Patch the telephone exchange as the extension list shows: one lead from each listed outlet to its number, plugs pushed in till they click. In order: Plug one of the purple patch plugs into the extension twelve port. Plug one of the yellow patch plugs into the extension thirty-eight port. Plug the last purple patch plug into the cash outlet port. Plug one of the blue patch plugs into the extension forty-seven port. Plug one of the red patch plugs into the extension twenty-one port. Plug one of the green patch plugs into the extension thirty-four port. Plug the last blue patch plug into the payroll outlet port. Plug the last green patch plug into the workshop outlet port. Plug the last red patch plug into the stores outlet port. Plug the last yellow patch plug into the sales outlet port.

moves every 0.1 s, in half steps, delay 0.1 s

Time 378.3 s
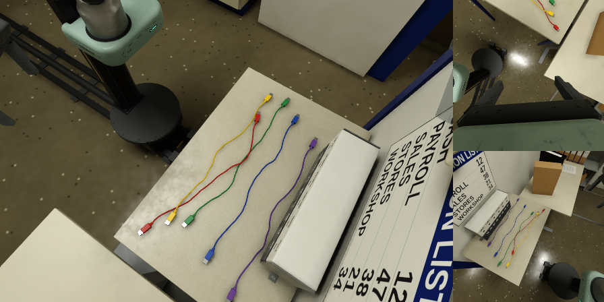C568 R408606318506600494498494400110e401546412

hold
B505500500
B518500500
B531500500
B537500500
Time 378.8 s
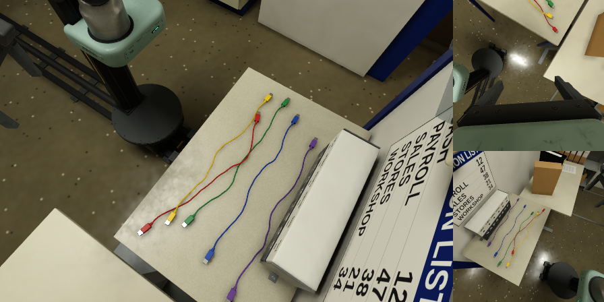C568 R412606316506600494498494400110e404546410

B531500500
B516500500
hold
hold
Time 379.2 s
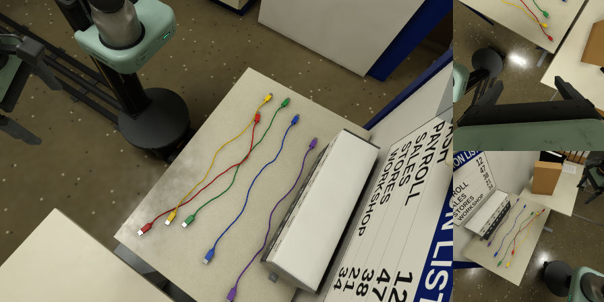C568 R421606309506600494498494400110e415546403

hold
hold
hold
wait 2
R503502500
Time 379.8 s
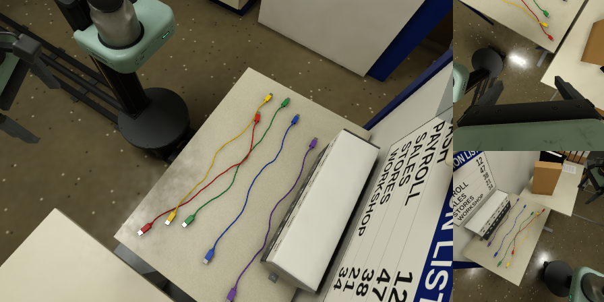C568 R421606310506600494498494400110e414546404

R513506499500496497500
R527512500502492494500
R543520499502490491500
R559528501501486488500
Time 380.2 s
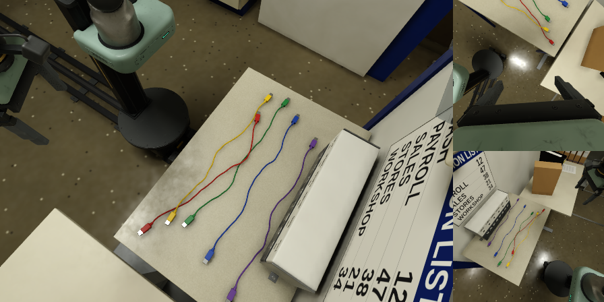C568 R425608310509599495502495400110e415546403

R574534505502480484500e499504487
R587538507503478482500e499506484
R602542513504476478500e503508482
R618544522505472474500e504508481
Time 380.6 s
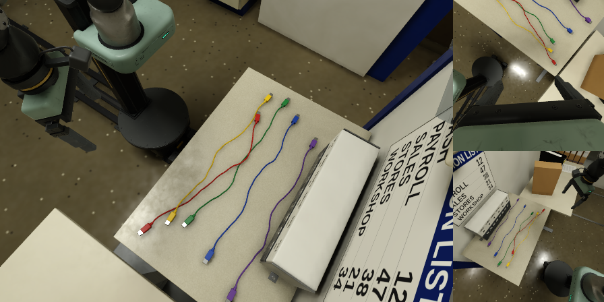C568 R442616311522598499517495402110e415547400

R626544531504472471500e503508480
R635542542504472468500e503510480
R643538555504470464500e503512480
R645530567506470462500e502512477
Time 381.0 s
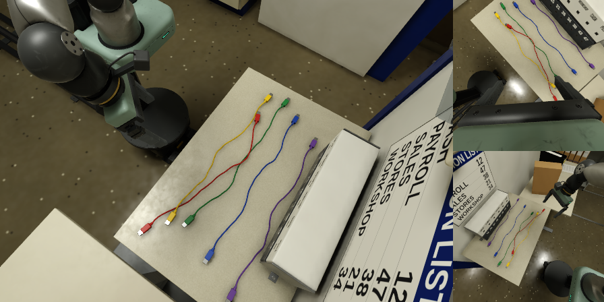C568 R472625318542590509537492407110e416549396

R648522579507472460500e501512476
R642512587506474458500e497514473
R625502587503474455500e490516470
R602490580498474452500e479518467
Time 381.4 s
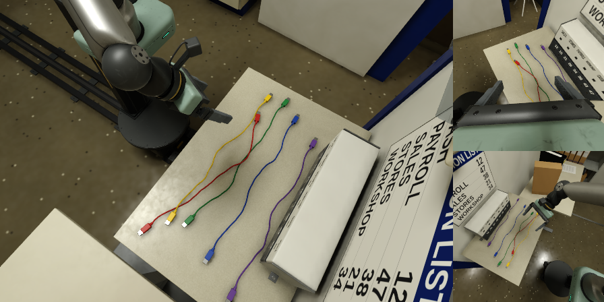C568 R503630336564573524552482416110e417552390

R589476578496476448500e472520467
R580462576495480449500e468520466
R576458566502494454500e467526461
R574460547514512463500e463534453
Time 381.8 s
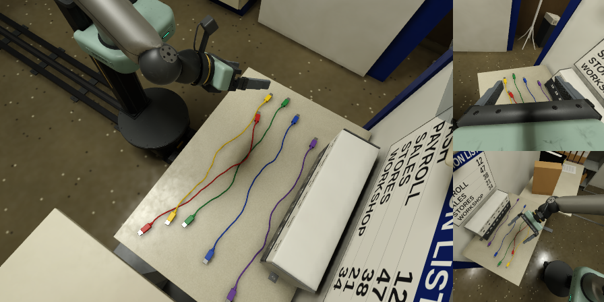C568 R523624353582547534554459426110e411556383

R567456537526524472500e460540450
R552448534529526477500e454544451
R535444526532528484500e452546454
R526464502548536498500e458552452
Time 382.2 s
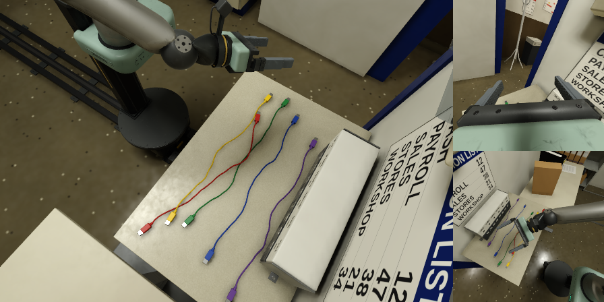C568 R537613361594524525532466412110e403564373

R517490480566542511500e467558451
R509506472575544516500e473560453
R497502470571544515500
R485488469558542513500
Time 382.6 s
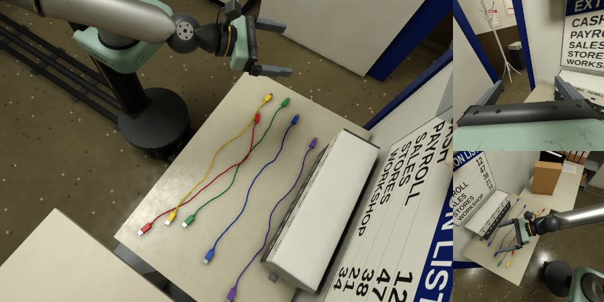C568 R540611357597523505502515401110e395576364

R474480468548540513500e468544476
R465480467543538512500e470536483
R461482476542536511500e471528489
R454486478540534510500e474526491
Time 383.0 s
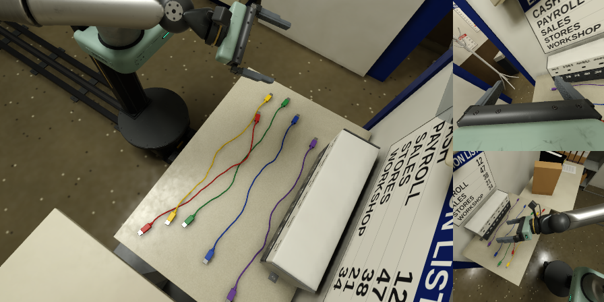C568 R533607350593533487471549418110e389585359

R445502470514526515500e469528492
R436522453478514523500e464528496
R431532445458504526500e460530498
R434530451458502526500e464528498
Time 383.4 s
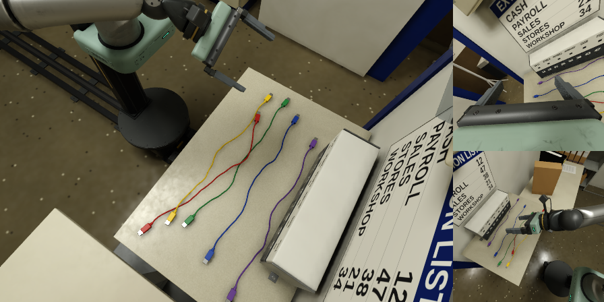C568 R520609342585545472451544424110e381591357

R440524456464502526500e470524500
R447520464471502523500e473520503
R454514468476502519500e478516503
R461510476480502517500e482514501
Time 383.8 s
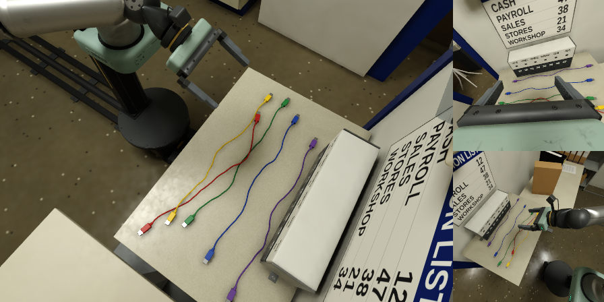C568 R507614333575551458445514418110e374597357

R470510483485500514500e487510501
R479506487491500508500e492506501
R489502492496500505500e494504501
hold
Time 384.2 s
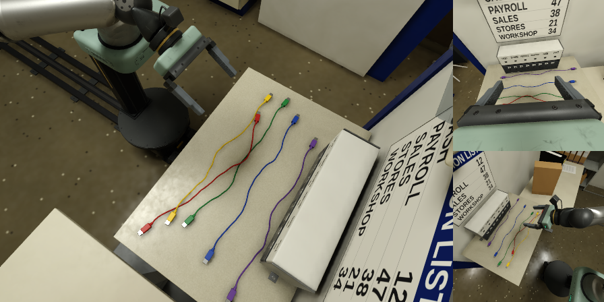C568 R501616330571553453444501417110e370599358

hold
hold
R500506500
R500518500e500516500
R500532500e500532500
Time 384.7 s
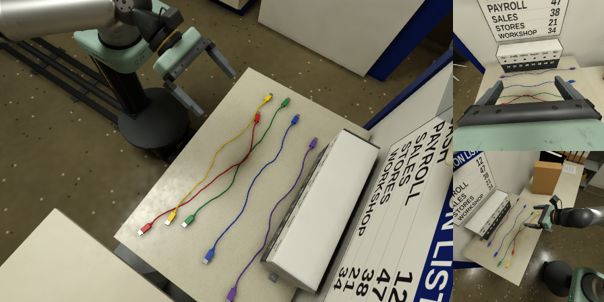C568 R501617330570553453444500417110e370600358

R500544500e500540500
R500546500e500542500
R500546500e500542500
R500542500e500540500
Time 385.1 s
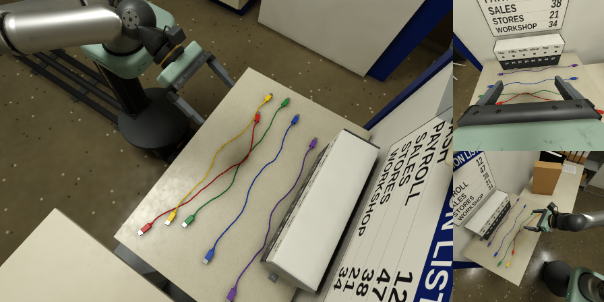C568 R501626330570553453444500417110e370608358

R500538500e500538500
R500536500e500538500
R502538501e500540500
R500538500e502540501
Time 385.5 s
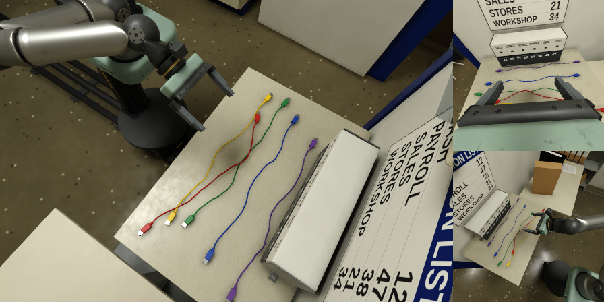C568 R501635330570553453444500417110e370617358

R500528500e502536501
R500512500
hold
hold
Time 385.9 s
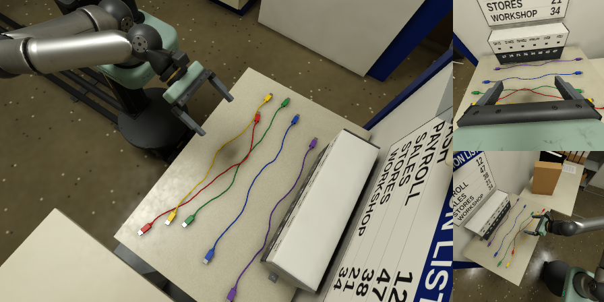C568 R501640330570553453444500417110e370624358

hold
hold
R500502500500500500460
R500502500500500500460
R500500500500500500460
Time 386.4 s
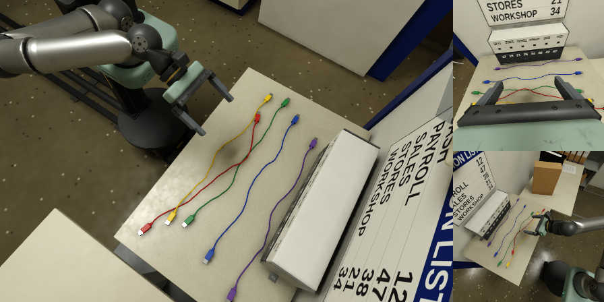C568 R501640330570553453444500417096e370624358

R500500500500500500475
hold
hold
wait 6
R509506502500496500500
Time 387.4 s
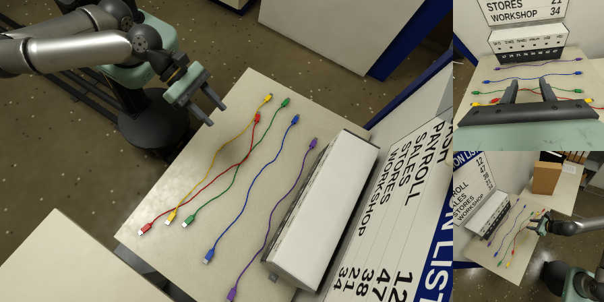C568 R501640330570553453444500417044e370624358

R525514503500492500497
R546526504500484500500
R567536507500474500500
R583546509500468500500e560544462
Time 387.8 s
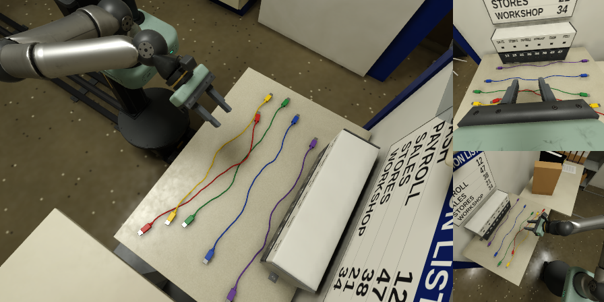C568 R507643330573553458450500413041e374626355

R593550509499464502500e571550461
R596552511499464502500e579552464
R596552511500464500497e584558467
R593554512502462501500e587564472
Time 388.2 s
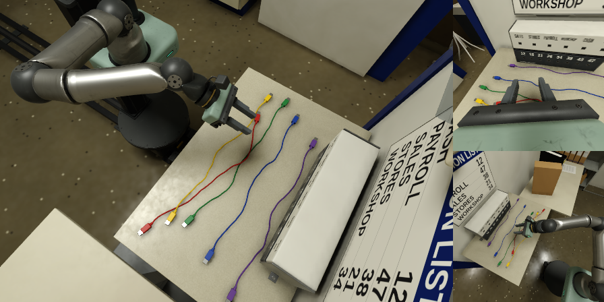C568 R526654332581554478474499403041e389636347

R593554512502462501496e593570479
R594552510499464502500e597572487
R593552509497464500500
R592552510499464502500
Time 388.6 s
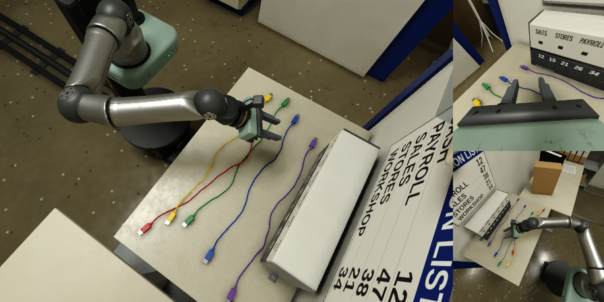C568 R548666334583555503503500400041e410651341

R592552510500464500500
R586550511498466499497
R576546509497470500500
R562536506499474502500
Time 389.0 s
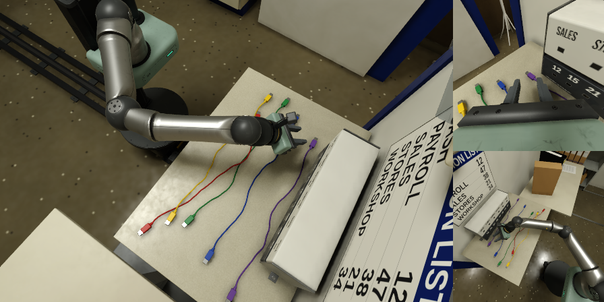C568 R568677336579556525531500405034e436663345

R549528504500480500500
R530518503498488499500
R516510502498494499500
R508504499
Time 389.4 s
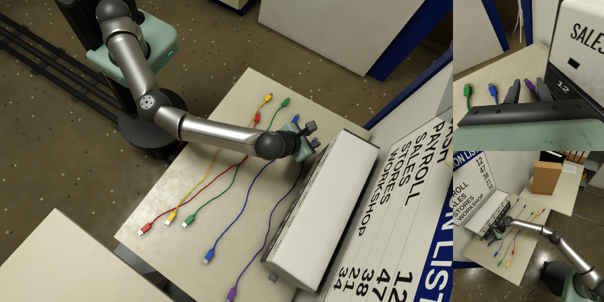C568 R579684337574556538545500411034e454666352

hold
R502500501
hold
R500500500
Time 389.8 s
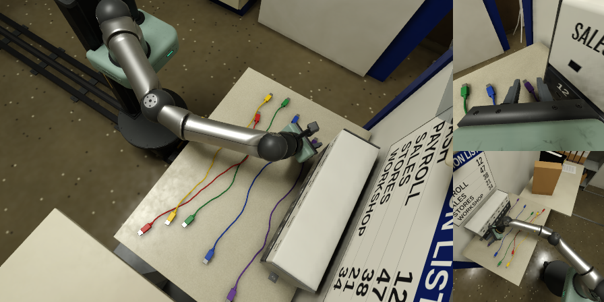C568 R580685337574556538546499411034e455666353

hold
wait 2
R503506502
R506514505500498503500
R511526506
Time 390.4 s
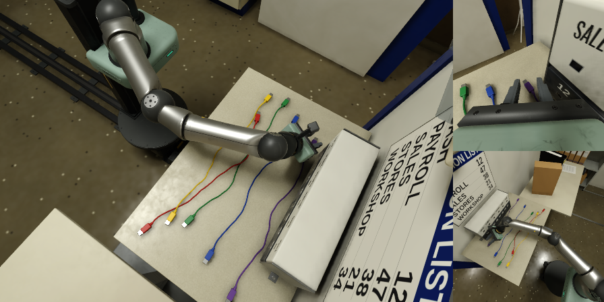C568 R580686338573556538546499411034e455666353

R512536507
R511540506
R508536506500498500500
R503526502
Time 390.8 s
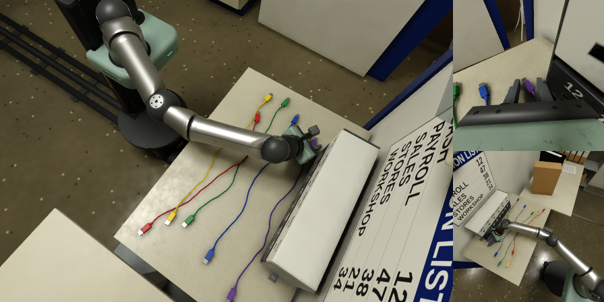C568 R583693339573557539547500412034e458669355

R500514500
R500506500
R500502500
R500502500500500500466
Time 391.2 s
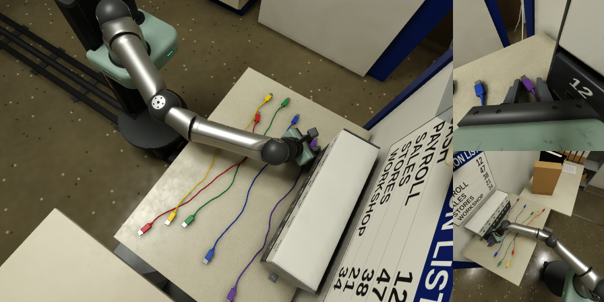C568 R583696339572557539548500412034e459670355

hold
hold
hold
hold
hold
